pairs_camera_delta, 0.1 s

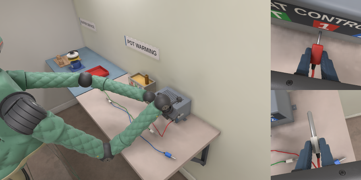R 240 174 1135, 47 53 71, 58 42 -69, 17. L 184 173 1430, 41 57 71, 59 42 -69, 20. Camera 1967, -10 -81 -58

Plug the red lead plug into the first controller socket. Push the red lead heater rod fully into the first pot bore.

R: position x=+0 y=+0 z=+0 grip=-17 | L: position x=+5 y=-3 z=+2 rotation rx=+0.0 ry=+0.3 rz=+0.0 grip=-20
